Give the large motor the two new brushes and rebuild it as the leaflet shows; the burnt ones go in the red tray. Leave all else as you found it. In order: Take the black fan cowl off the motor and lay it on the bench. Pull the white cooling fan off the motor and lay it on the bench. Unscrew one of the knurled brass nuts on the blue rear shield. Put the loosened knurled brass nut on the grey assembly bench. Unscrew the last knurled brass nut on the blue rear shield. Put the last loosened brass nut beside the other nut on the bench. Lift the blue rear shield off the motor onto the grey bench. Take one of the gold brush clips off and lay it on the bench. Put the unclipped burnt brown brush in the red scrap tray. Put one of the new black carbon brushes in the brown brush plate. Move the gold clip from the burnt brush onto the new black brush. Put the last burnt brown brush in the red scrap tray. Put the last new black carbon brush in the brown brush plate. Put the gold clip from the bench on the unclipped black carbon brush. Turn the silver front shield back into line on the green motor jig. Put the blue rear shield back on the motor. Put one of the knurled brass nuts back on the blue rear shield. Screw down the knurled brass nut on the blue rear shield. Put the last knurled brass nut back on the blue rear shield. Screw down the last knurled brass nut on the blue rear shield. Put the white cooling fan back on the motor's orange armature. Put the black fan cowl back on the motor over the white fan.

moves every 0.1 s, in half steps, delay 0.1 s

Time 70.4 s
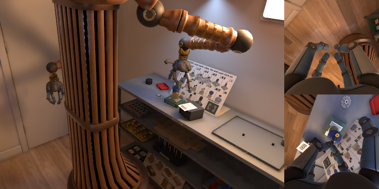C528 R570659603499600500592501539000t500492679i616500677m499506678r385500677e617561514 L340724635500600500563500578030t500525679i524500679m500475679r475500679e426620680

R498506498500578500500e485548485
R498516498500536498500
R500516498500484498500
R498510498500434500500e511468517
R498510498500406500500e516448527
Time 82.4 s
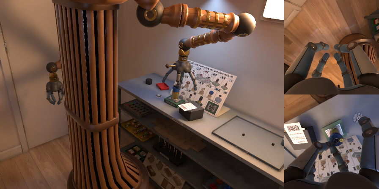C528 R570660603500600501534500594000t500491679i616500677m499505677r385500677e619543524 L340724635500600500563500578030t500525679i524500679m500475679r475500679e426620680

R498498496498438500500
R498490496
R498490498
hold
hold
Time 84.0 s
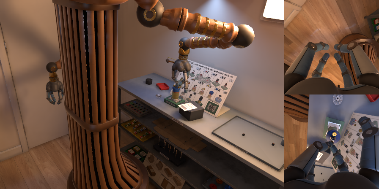C528 R570659603499600500599501514000t500492679i616500677m499506677r385500677e618556516 L340724635500600500563500578030t500525679i524500679m500475679r475500679e426620680

R500518498502490500500
R500510498502438500500e507470515
R498510498500408500500e509452531
R498510498500398500500e507450535
R498510498500396500500e505452535
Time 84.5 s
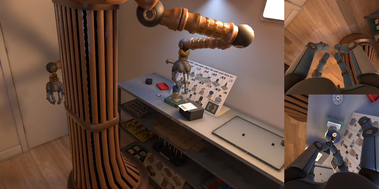C528 R570660603500600500594500534000t500492679i616500677m499505677r385500677e618554518 L340724635500600500563500578030t500525679i524500679m500475679r475500679e426620680

R498510496500394500500e503454534
R498510496500396500500e501456536
R498510496500398500500e499456538
R498508496498404500500e499460534
R500500496498438502500e498472522
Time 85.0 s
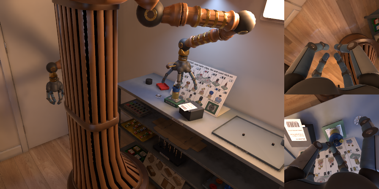C528 R570660603500600501525499597000t500492679i616500677m498505677r385500677e619539526 L340724635500600500563500578030t500525679i524500679m500475679r475500679e426620680

R500490496500482502500
R500488496500532500500
R498492496500574500500e502526480
R498498498500594500500e500542478
R500500496500598500500
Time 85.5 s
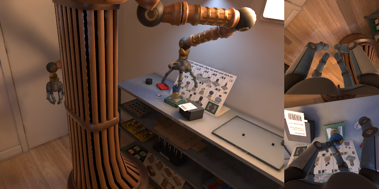C528 R570659603499600500526500596000t500492679i616500677m499506677r385500677e619538526 L340724635500600500563500578030t500525679i524500679m500475679r475500679e426620680

R500500498500598500500e498548472
R498500498500596498500
R498500498500596498500e496546478
R498500498502598500500
R500502496500588500500e492548477
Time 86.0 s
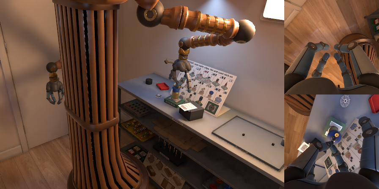C528 R570659603500600500593500536000t500492679i616500677m499506677r385500677e619551519 L340724635500600500563500578030t500525679i524500679m500475679r475500679e426620680

R498512496500550500500
R498518498500502498500
R500512498500448498500e504478518
R500510498500412500500e508454529
R498510498500398500500e507448535
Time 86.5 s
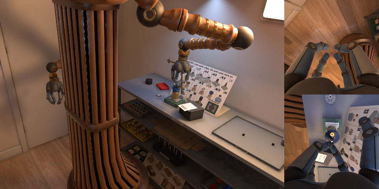C528 R570660603500600500599500512000t500491679i616500677m499505677r385500677e618556517 L340724635500600500563500578030t500525679i524500679m500475679r475500679e426620680

R498510498500396500500e505452535
R498510498500396502500e503454532
R498508496500396502500e501456530
R498510496500396500500e499458534
R498508496500400500500e497460536
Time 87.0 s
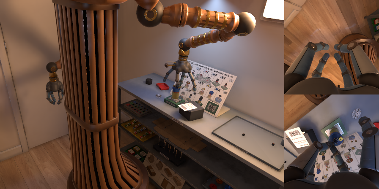C528 R570660603500600500547500588000t500491679i616500677m498505677r385500677e619541525 L340724635500600500563500578030t500525679i524500679m500475679r475500679e426620680

R498502496498430500500e500466526
R498492496
R500488496500522500500
R500492498502568500500e502524480
R498498496500592500500e502542474
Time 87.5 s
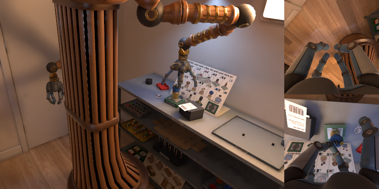C528 R570659603500600500507500600000t500492679i616500677m499506677r385500677e619534529 L340724635500600500563500578030t500525679i524500679m500475679r475500679e426620680

R498498498500596500500e500548474
R500500498500598500500e500544472
R500500498502598500500
R498500498500596500500e496550476
R498500496500598500500
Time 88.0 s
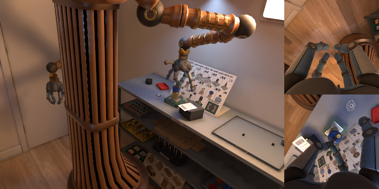C528 R570659603500600500583500556000t500491679i616500677m499506677r385500677e619547521 L340724635500600500563500578030t500525679i524500679m500475679r475500679e426620680

R500502496500594498500e494546477
R500510496500558498500
R498518500500512500500
R498514500502458500500
R498510498502416500500e506460525
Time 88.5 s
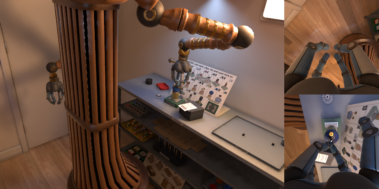C528 R570660603500600500600500497000t500492679i616500677m499506677r385500677e618556516 L340724635500600500563500578030t500525679i524500679m500475679r475500679e426620680

R498510498500400500500e507448535
R498510498498396500500e505450539
R498510498500396500500e503452532
R498510496500396502500e499456536
R498510496500396502500e497460538
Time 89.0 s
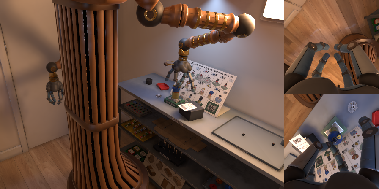C528 R570660603500600501566499575000t500492679i616500677m498505677r385500677e619543524 L340724635500600500563500578030t500525679i524500679m500475679r475500679e426620680

R498510496500398500500e497462534
R498504496500424500500
R498494496498464500500
R498488496
R498490496500498500500
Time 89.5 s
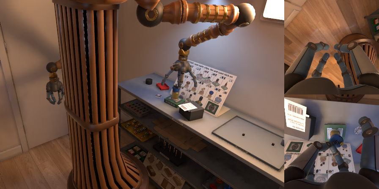C528 R570660603500600500499500600000t500492679i616500677m499506677r385500677e619533531 L340724635500600500563500578030t500525679i524500679m500475679r475500679e426620680

hold
hold
hold
R500500498500540500500e503516488
R500500498500582500500
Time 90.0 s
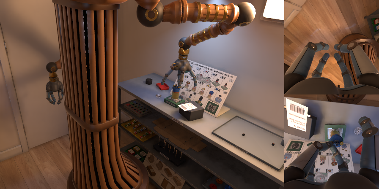C528 R570659603500600500498500600000t500492679i616500677m499506677r385500677e619532530 L340724635500600500563500578030t500525679i524500679m500475679r475500679e426620680

R500500498502598500500e503544470
R500500496502598500500
R498500496500596500500e500544474
R498500498500596500500
R500500498500598500500e496546478
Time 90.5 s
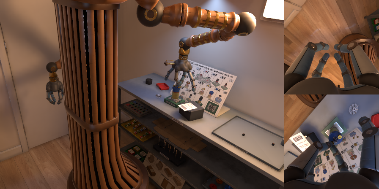C528 R570659603500600500575500566000t500492679i616500677m499506677r385500677e619543523 L340724635500600500563500578030t500525679i524500679m500475679r475500679e426620680

R500500498500600500500
R498504498500584498500
R498512498500544498500e495534494
R498518498502496500500e500502504
R500510498502444500500e505470516
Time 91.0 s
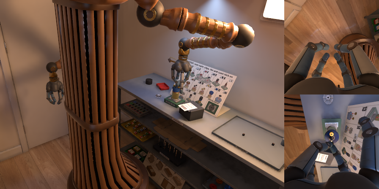C528 R570660603500600500600500496000t500492679i616500677m499506677r385500677e618555517 L340724635500600500563500578030t500525679i524500679m500475679r475500679e426620680

R498510498500410500500e505458531
R498510498500398500500e505452533
R498510498500396500500e503454532
R498510498500398500500e501456534
R498510496498400500500e499460538
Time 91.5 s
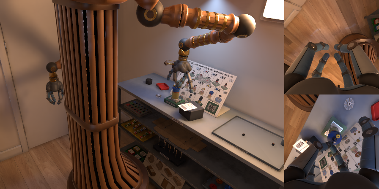C528 R570660603500600501576499565000t500491679i616500677m498505677r385500677e619543523 L340724635500600500563500578030t500525679i524500679m500475679r475500679e426620680

R498510496498400500500e499462532
R500508496500402502500t500508496m502492496e495464532
R500502496500430502500t500506497i504500498m502495498r495500498e496472522
R500492496t500507496i506500497m502493497r493500497
R498488496500522500500t500508495m501492496r495500498
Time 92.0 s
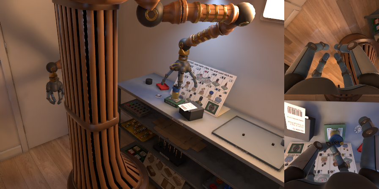C528 R570660603500600500501500600000t500491679i616500677m499505677r384500676e619532531 L340724635500600500563500578030t500525679i524500679m500475679r475500679e426620680

R498492496500568500500t500509495i501500500m501490494r499500500e504522480
R498498496500592500500t500510495i498500501m501490494r503500501e502536480
R500500496500596500500i496500502r504500502
R500500498500596500500i496500502r504500502e500548474
R500500498500598500500
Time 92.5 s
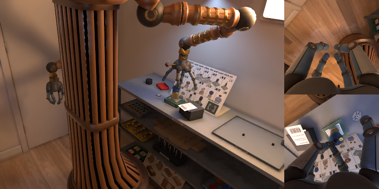C528 R570659603499600500557500582000t500491680i619500676m499506678r382500676e619538526 L340724635500600500563500578030t500525679i524500679m500475679r475500679e426620680

R500500498500598498500m501489494r502500501e498546476
R498500496500596498500
R498500498500592498500i499500500e496546478
R498510498502558500500t500510494
R500518498502516500500
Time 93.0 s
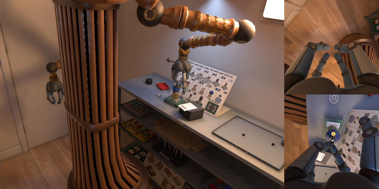C528 R570659603500600500600500504000t500491680i616500677m499506678r384500677e618551519 L340724635500600500563500578030t500525679i524500679m500475679r475500679e426620680

R500514498500464500500e503484514
R498510498500420500500e503462532
R498510498500400500500e503456534
R498510496500396500500e503452532
R498510496500396500500e501452536
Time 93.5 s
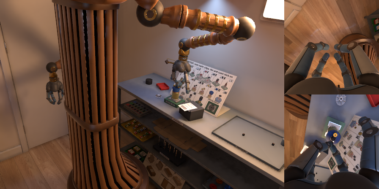C528 R570660603500600500591500542000t500491680i615500677m498505677r384500677e619546522 L340724635500600500563500578030t500525679i524500679m500475679r475500679e426619680

R498510496500398500500e499458534
R498510496498400500500e497466536
R498510496498400500500e497464534
R500506496500416502500e496464528
R500498496500454502500
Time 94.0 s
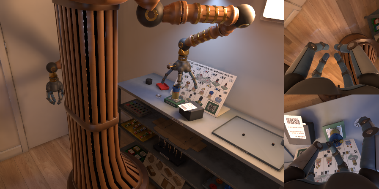C528 R570660603500600500518500598000t500491680i615500677m498505677r384500677e619533531 L340724635500600500563500578030t500525679i524500679m500475679r475500679e426620680

R501490494
hold
hold
R498498498
hold
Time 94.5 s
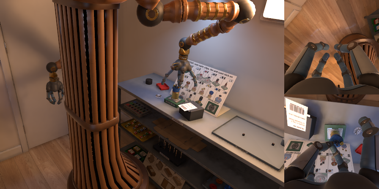C528 R570659603499600500498500600000t500491679i615500677m499506678r384500677e619529532 L340724635500600500563500578030t500525679i524500679m500475679r475500679e426619680

R500498498500502500500t500509495i502500499m501491494r499500499
R500500496500508500500t500502497i512500494m501499497r489500494
R500500496500518500500t500492499i521500489m501510500r480500488
R500500498500528500500t500487501i523500486m501515501r475500484
R500500498500534500500t500489500i516500489m501514502r481500487
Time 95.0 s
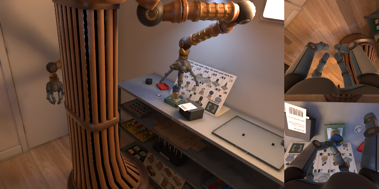C528 R570659603499600500508500600004t500487678i632500669m499510677r370500669e619530531 L340724635500600500563500578030t500525679i524500679m500475679r475500679e426619680

R498500498500536500500t500494500r489500491e500512496
R498498498500536498500i505500495
R498498498500536498500r498500498
R500498498500538500500i505500496
R500500496500538500500i503500497
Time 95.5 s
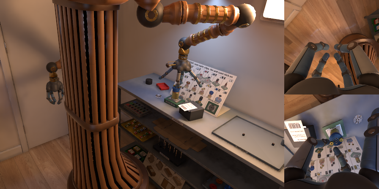C528 R570659603500600500542500591024t500478679i641500662m500521678r354500657e619534529 L340724635500600500563500578030t500525679i524500679m500475679r475500679e426620680

R500500496502536500500
R498500498502534500500i505500496e501514490
R498502498500530500500i503500497
R500504498500522500500
R500510498500514500500i505500496
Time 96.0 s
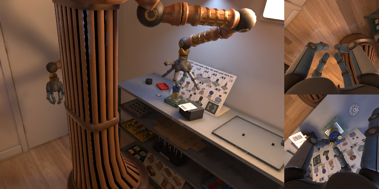C528 R570659603500600500568500573024t500478679i641500662m500521678r354500657e619538526 L340724635500600500563500578030t500525679i524500679m500475679r475500679e426620680

R500520498i503500497
R498522496
R498512496i505500496
R500502498
hold
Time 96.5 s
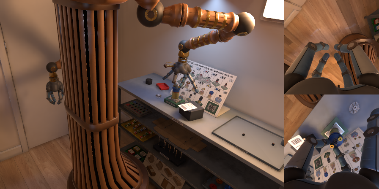C528 R570663603500600500571500570024t500478679i641500662m500521678r354500657e619543526 L340724635500600500563500578030t500525679i524500679m500475679r475500679e426620680

Rt500504500m500496500
Rt500505500
Rt500505500m500496500
Rt500505500m500495500
Rt500505500
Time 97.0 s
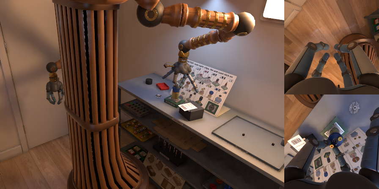C528 R570663603500600500571500570015t500483679i644500659m500518679r354500657e619543526 L340724635500600500563500578030t500525679i524500679m500475679r475500679e426620680

Rt500505500m500495500
Rt500502498m500496497r501500501
Rt500505496i499500501m500491494r505500504
Rt500508494i494500505m500488492r508500506
Ri491500507m500489494r508500506
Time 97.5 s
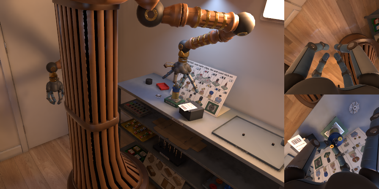C528 R570663603500600500571500570010t500485679i643500660m500515678r357500660e619543526 L340724635500600500563500578030t500525679i524500679m500475679r475500679e426620680

Ri491500507r508500506
Ri492500506r508500506
Ri492500505r508500505
Rt500507496i494500504r508500505
Ri495500503r508500505
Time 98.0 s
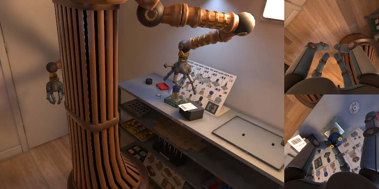C528 R570663603500600500571500570010t500486678i629500671m500515678r370500669e619543526 L340724635500600500563500578030t500525679i524500679m500475679r475500679e426620680

R500496498i494500503r507500504
R500488498i496500502r507500504
R498474498t500507497i496500502m500490495r507500504e502480498
R498458498i495500502r506500503e502464500
R492450499500502500500r505500503
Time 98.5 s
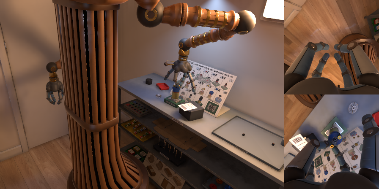C528 R570659603500600500571500570010t500486679i623500674m500515678r380500675e619540525 L340724635500600500563500578030t500525679i524500679m500475679r475500679e426620680

R479452508500506500500i496500502
R458466519500510500500i496500502
R433484532500514500500m501490495e493514560
R416496541500516500500e485526585
R408500546500518500500e478536594
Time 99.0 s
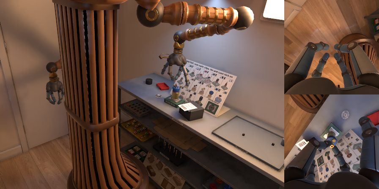C528 R558650609500600500577500563010t500486679i616500677m500515679r384500677e619537532 L340724635500600500563500578030t500525679i524500679m500475679r475500679e426620680

R408504546500518500500e474542592
R410512548500516500500e468544594
R413520553502514500500e462548591
R421532555502512500500e456548589
R429542558502508502500e451552582
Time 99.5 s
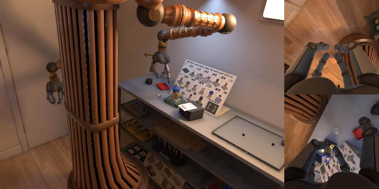C528 R534654623500600500586500550010t500486679i616500677m500515679r384500677e611548558 L340724635500600500563500578030t500525679i524500679m500475679r475500679e426620680

R437548561502504502500e447552576
R444554563502502500500e446550570
R450560564e444550563
R453562562e441550559
R452564564e439548555
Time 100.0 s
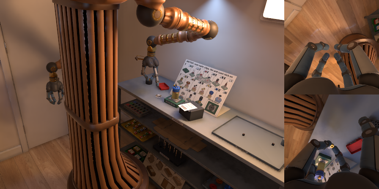C528 R518669641500600499588500547010t500486679i616500677m500515679r384500677e596561579 L340724635500600500563500578030t500525679i524500679m500475679r475500679e426620680

R455564562e437546551
R461564553e440544541
R471564540e449542528
R486562519e465538513
R498554504e480532502
